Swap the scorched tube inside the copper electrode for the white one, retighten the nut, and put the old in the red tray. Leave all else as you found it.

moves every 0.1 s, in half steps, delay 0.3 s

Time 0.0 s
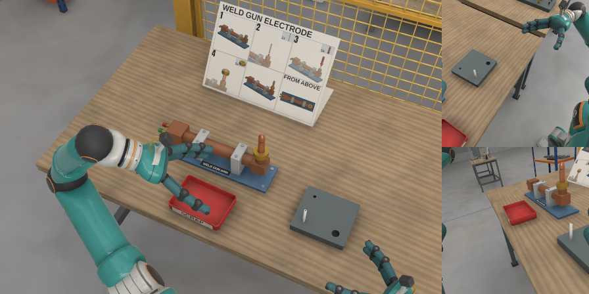C552 R562781381429506570570514570126t500425646i512574647m488574647e596824281 L481727407587549498501494400126t500575645i512426647m488426647e397761432

hold
R498490499 L498492499
R498472499501500498500e498474499 L496474496501500498500e504480502
R497454496504500497500e490452497 L493458492504500497500e504464500
R497448496e487444495 L495450493e498454495
R500460500e484452496 L500460500e496460494
R504476502497500501500e478460495 L504472504497500501500e497472496
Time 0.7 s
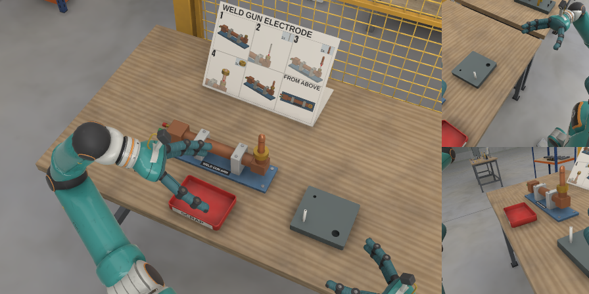C552 R562776380429506570570512570126t500425646i512574647m488574647e597822282 L480723406588548498500495400126t500575645i512426647m488426647e398759432

R504500504496500503500e479482496 L509492509496500503500e505490503
R503510504e489500499 L509506509
R501510503
hold
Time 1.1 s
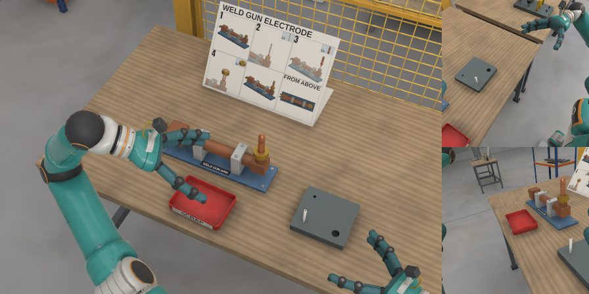C552 R562768380429506570570512570126t500425646i512574647m488574647e593811281 L480714406587548498500495400126t500575645i512426647m488426647e397750431

hold
hold
B501502500
B505507501
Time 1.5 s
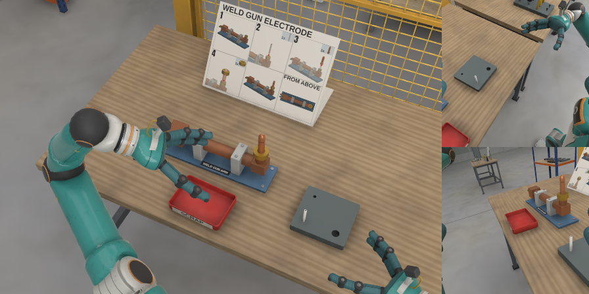C552 R562770381429506570570514570126t500425646i512574647m488574647e591811281 L481716407587549497501494400126t500575645i512426647m488426647e398751431

B509513502
B512519503
B516524503
B519528503
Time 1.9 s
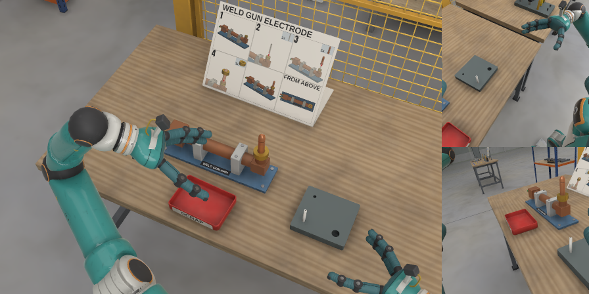C552 R561769384429506570570514570126t500425646i512574647m488574647e591811284 L480715410587549498501494400126t500575645i512426647m488426647e397750435

B521531504
B522533505
B523534505
B523534504
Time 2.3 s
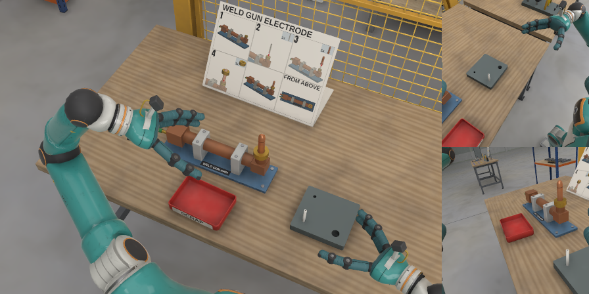C552 R558769397428506569569514571126t500425646i512574647m488574647e589811295 L476716422587549499502494400126t500575645i512426647m488426647e394750444

B522533504
B520531504
B518528504
B516524503
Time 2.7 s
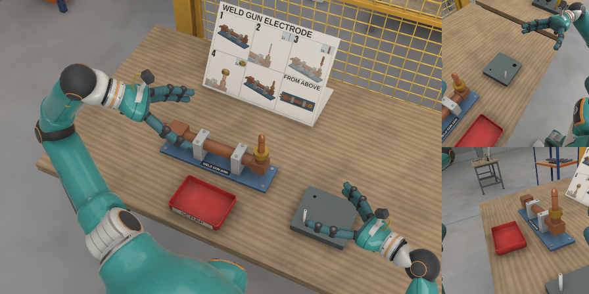C552 R553770416427506568568514572126t500425646i512574647m488574647e585811314 L471716440587549500503494400126t500575645i512426647m488426647e388750460

B513519502
B509513502
B505508501
hold
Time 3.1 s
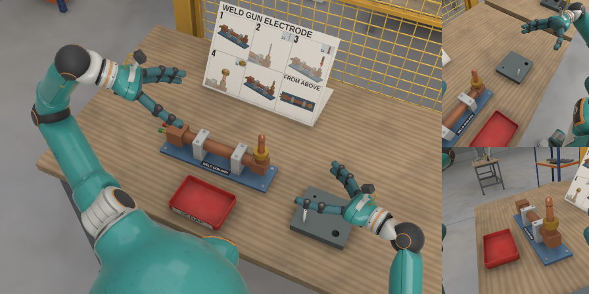C552 R548769431426506567568514572126t500425646i512574647m488574647e581811330 L466716454587549501504494400126t500575645i512426647m488426647e383750474

hold
hold
hold
hold
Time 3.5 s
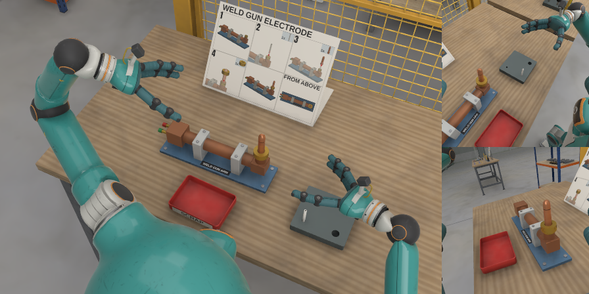C552 R547769434426506567567514573126t500425646i512574647m488574647e580811335 L465716457587549501504494400126t500575645i512426647m488426647e381750478

hold
hold
hold
R495506509496504496500t500506500i500494500m500494500 L517518502503508504500t500493500i500507500m500507500
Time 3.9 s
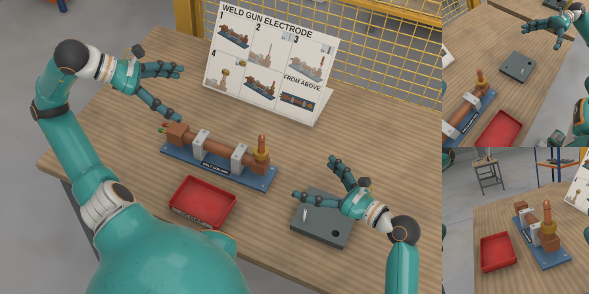C552 R547769434426506567567514573126t500425646i512574647m488574647e580811335 L465716457587549501504494400126t500575645i512426647m488426647e381750478

R488514519490510488500t500512500i500488500m500488500 L536538505505516507500t500488500i500512500m500512500
R484522528486514484500 L553556506509522509500t500488500i500512500m500512500
R479528532481516479500t500510499i500490499m500490499 L566568506512528513500t500490500i500511500m500511500
R478530536480518477500t500507500i500489500m500489500 L570572508512530515500t500493500i500511500m500511500
R477528537480520477500t500506500i500489500m500489500 L569572510512530515500t500495500i500511500m500511500
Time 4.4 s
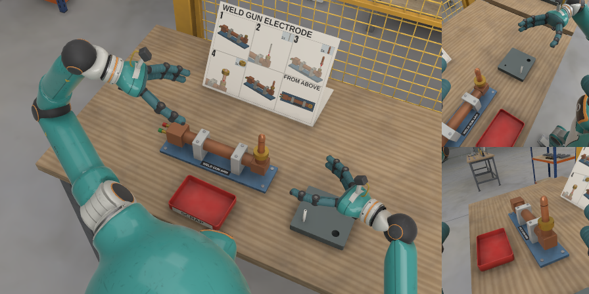C552 R546771436429512570570513570120t500431646i512568647m488568647e582809335 L469720457585552497499496400120t500569646i512432647m488432647e382752479

R477530537480520477500t500505500i500488500m500488500 L564568515512528515500t500495500i500511500m500511500e546498523
R478530536480520477500t500506500i500489500m500489500 L558560518513526518500t500494500i500511500m500511500e569504532
R479530537479520478500t500507500i500489500m500489500 L554556523515522523500t500493500i500511500m500511500
R480526535481518479500t500508500i500488500m500488500 L550552525517520524500t500492500i500511500m500511500
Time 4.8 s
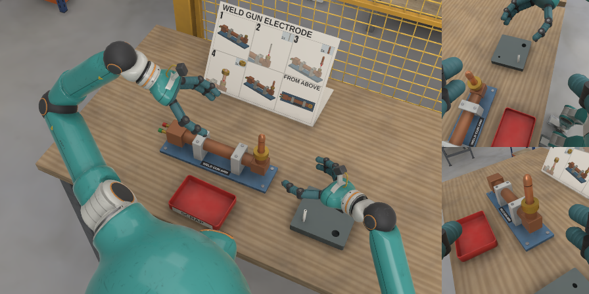C552 R541778444443533575581510558096t500441646i512554647m488554647e587800339 L484736459577562484477504403095t500558646i512446647m488446647e386752482

R483520525486514484500t500509500i500488500m500488500 L544546529518518527500t500491500i500505500m500505500
R487512516490510488500t500509500i500488500m500488500 L540542531517516529500t500491500i500505500m500505500
R494506508t500509500i500488500m500488500 L539542533517516529500t500491500i500503500m500503500
R499502502t500509500i500488500m500488500 L539542533517514529500t500492500i500503500m500503500
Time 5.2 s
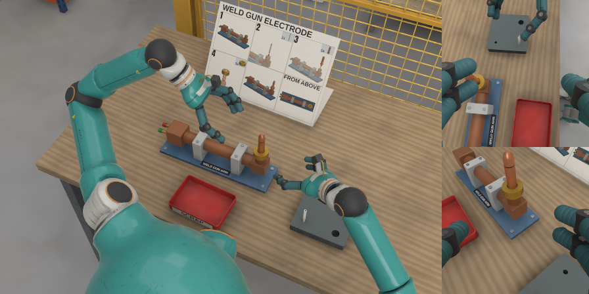C552 R536786453462554576590502543073t500450646i512540647m488540647e589791352 L497751465559578478456508410073t500550646i512460647m488460647e408752490

Rt500511500i500489500m500489500 L538542531520514528500t500498499i500505499m500505499e564478501
Rt500512500i500494500m500494500 L538542531520516528500t500490498i500511498m500511498e556464495
Rt500512500i500495500m500495500 L537542532519516530500t500496499i500503499m500503499e555462492
Rt500513500 L538544531517514529500t500498500i500498500m500498500e559462489
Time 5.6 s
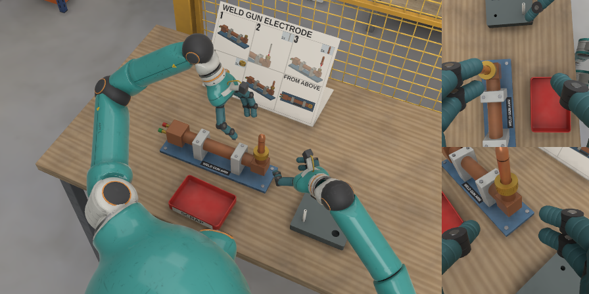C552 R535787455467557575591500540052t500459646i512528647m488528647e588790354 L504759472540590482446507416061t500541646i512463647m488463647e422752492

Rt500504499i500495499m500495499 L538548531518514527500e558466487
Rt500511496i500490497m500490497 L535548529517514524500i500496501m500496501e557468484
Rt500503499i500498499m500498499 L525554522513510518500e539482489
Rt500503501i500503501m500503501 L516562513508506511500e524508497
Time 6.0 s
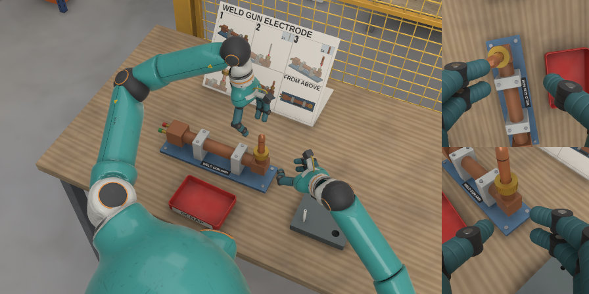C552 R535787455467557575591500540028t500475646i512520647m488520647e588790354 L512771480513599492433503426051t500536645i512467646m488467646e438742490

Rt500499502 L508568506504504504500e509526505
Ri500504501m500504501 L502574501e496532507
L498566499500500500500
L500544500
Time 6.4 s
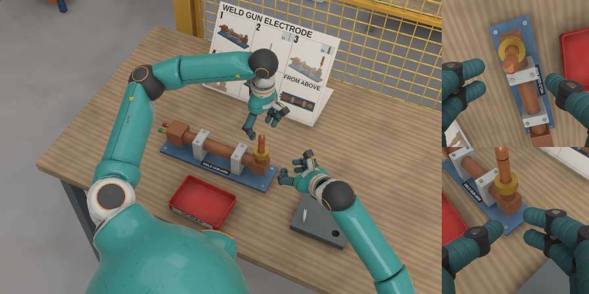C552 R535787454467557575591500540021t500479645i512518646m488518646e588790354 L517783484500600500428500431055t500537645i512464647m488464647e444742489

L500526500
L500508500
L500500500
hold
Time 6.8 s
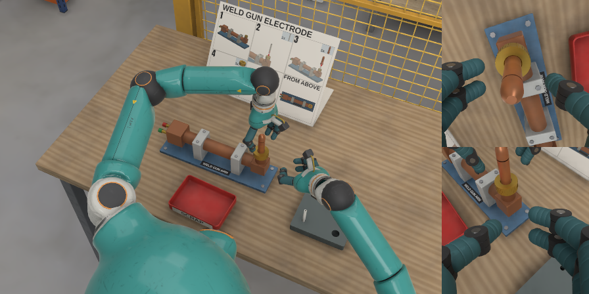C552 R535787455467557575591500540024t500479646i512520647m488520647e588790354 L517796485500600500428500431055t500537645i512464647m488464647e443747490

L500502500500502500500
L501516503500512500500
L500532504500524500500
L500536504498530499500
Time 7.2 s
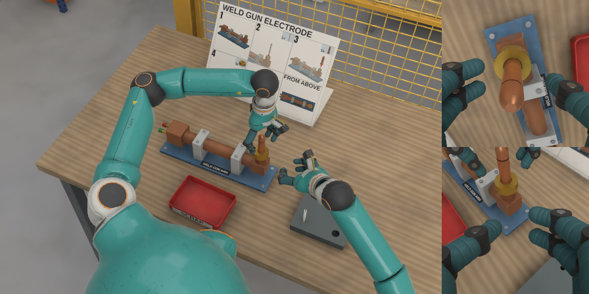C552 R535787455467557575591500540024t500479646i512520647m488520647e588790354 L517796485500600500427500431055t500537645i512464647m488464647e443747490

L501534503498532499500
L502530501500532500500
L500528500502530501500
L498516499500518500500
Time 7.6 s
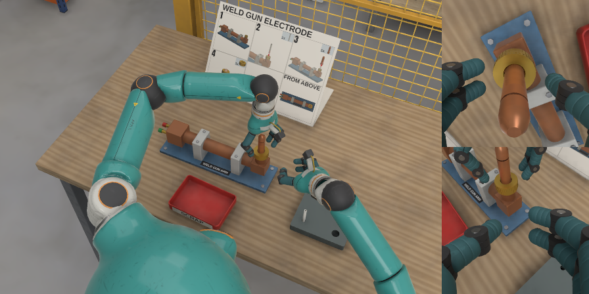C552 R535787455467557575591500540024t500479646i512520647m488520647e588790354 L517803486500600500416500446055t500537645i512464647m488464647e443751491

hold
L500500500
hold
Lt500496500i500504500m500504500
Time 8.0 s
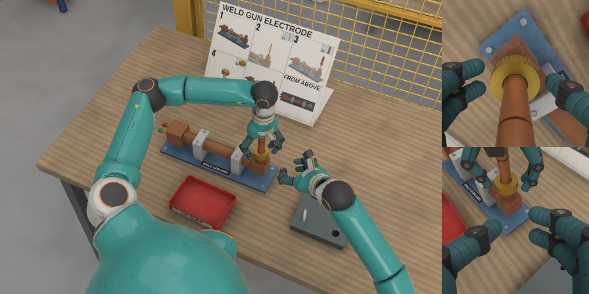C552 R535787455467557575591500540024t500479646i512520647m488520647e588790354 L517807486500600500408500461055t500537645i512464647m488464647e443754491

Lt500488500i500512500m500512500
L498500499500498500500i500512500m500512500
L498500499500496500500t500497499i500503499m500503499
L500500500500490500500t500489497i500508498m500508498
L500500500502470501500t500479492i500515495m500516495
L500498500502444501500t500472489i500521493m500521493
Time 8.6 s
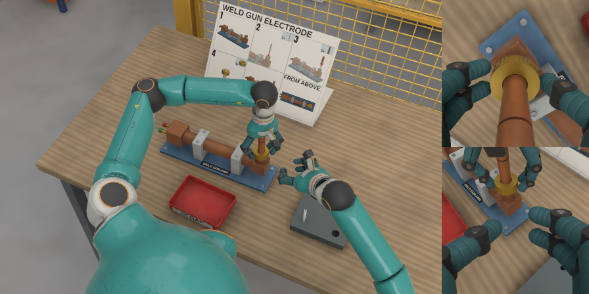C552 R535787455467557575591500540024t500479646i512520647m488520647e588790354 L517807485500600500408500460039t500529646i512472647m488472647e443754491

L500498500500418500500
L500498500500400500500t500473489i500522493m500522493
L500498500500392500500
L500498500499392502500e500488500
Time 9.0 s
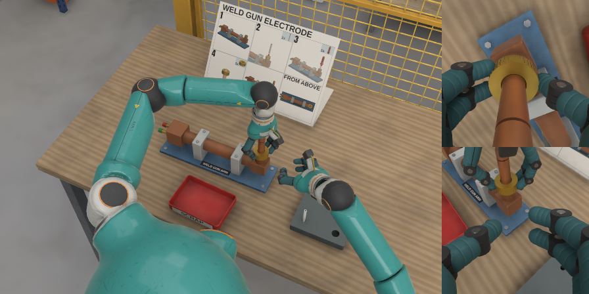C552 R535787455467557575591500540024t500479646i512520647m488520647e588790354 L517807485500600500425500433035t500526644i512474646m488474646e443754491

L500498500499392502500
L500498500500390500500
L500498500500390500500
L498498499500390500500
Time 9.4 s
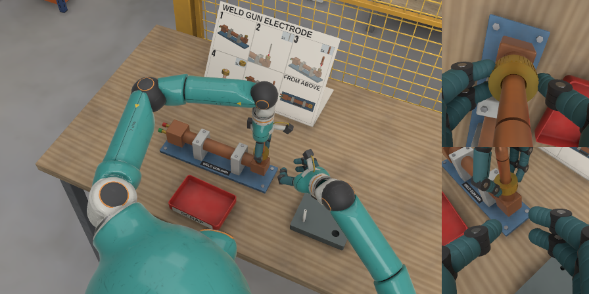C552 R535787455467557575591500540024t500479646i512520647m488520647e588790354 L517807485500600500487500401034t500526644i512475646m488474646e443752491

L498498499500392500500
L498498499499392502500
L498498499497390501500
L498498499500390500500e498488499
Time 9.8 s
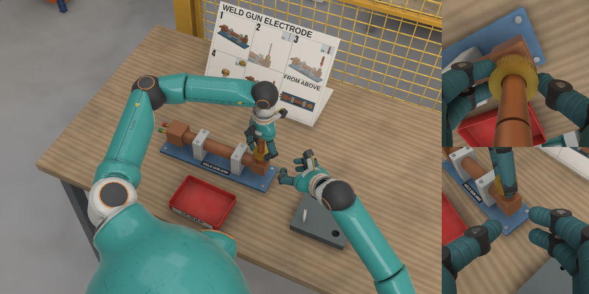C552 R535787455467557575591500540024t500479646i512520647m488520647e588790354 L517807486500600500572500431034t500526644i512475646m488474646e443751491

L499498497500392500500
L499498497500392500500
L499498497500390500500
L499498497500390500500
